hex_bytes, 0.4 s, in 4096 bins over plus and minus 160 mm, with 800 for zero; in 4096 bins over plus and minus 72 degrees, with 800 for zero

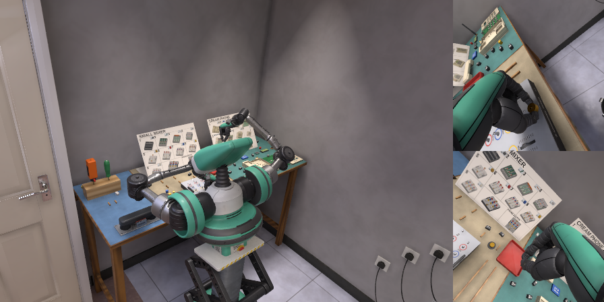R 49 772 1667, -2 100 1, -76 -2 65, 0, tips 15 41 123, 17 53 126, 7 44 68, -10 41 61, -21 41 55. L -13 1015 1465, -1 100 1, -78 0 -63, 5, tips 16 -33 124, 15 -61 126, 7 -45 63, -10 -43 56, -22 -42 51. Base. Camera 1065, 4 45 89, 100 -8 0

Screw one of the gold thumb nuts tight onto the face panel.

800800800800800800FF180080080080080080080080080080080080080080080080C7FC809805803CFFFFF7F47FA7F980A80C7F08008008008008008007FB8007F3800800800
